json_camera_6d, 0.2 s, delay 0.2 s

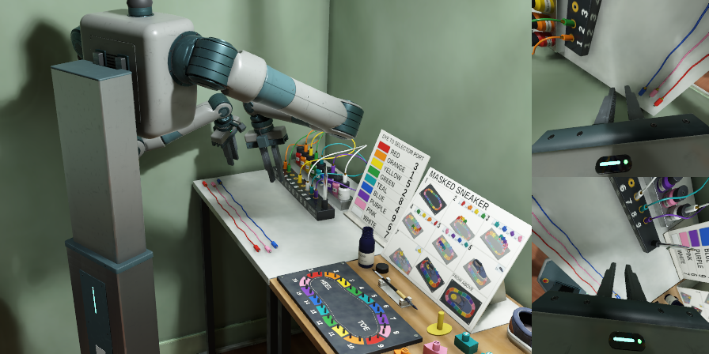R 36 1 2155, 25 91 34, 92 -10 -39, 21. L -123 -66 2461, 13 69 71, -49 67 -56, 21. Base. Camera 1813, -1 -92 -39
{"right": {"position": [0.036, 0.001, 2.155], "rotation": [0.318, -0.412, 0.854, 0.915, -0.102, -0.390], "gripper": 0.021}, "left": {"position": [-0.123, -0.066, 2.461], "rotation": [0.860, 0.273, -0.431, -0.492, 0.667, -0.560], "gripper": 0.021}, "base": [0.000, 0.000, 0.000]}

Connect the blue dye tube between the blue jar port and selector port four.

{"right": {"position": [0.028, 0.079, 2.084], "rotation": [0.063, -0.057, 0.996, 0.977, -0.200, -0.073], "gripper": 0.021}, "left": {"position": [-0.146, -0.050, 2.461], "rotation": [0.707, 0.584, -0.399, -0.707, 0.567, -0.423], "gripper": 0.021}, "base": [0.000, 0.000, 0.000]}
